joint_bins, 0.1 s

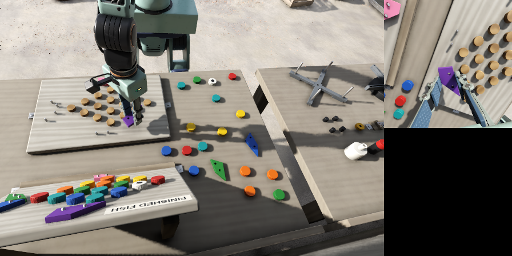R joints 9 31 -2 116 3 33 36, 452 -80 78, -1 1 -100, -75 -66 0, 35. Torso joints 350. Base. Camera 868 -23 639, -53 18 -83, 14 98 13

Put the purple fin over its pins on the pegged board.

133 132 123 120 136 132 139 47 128 128 128 128
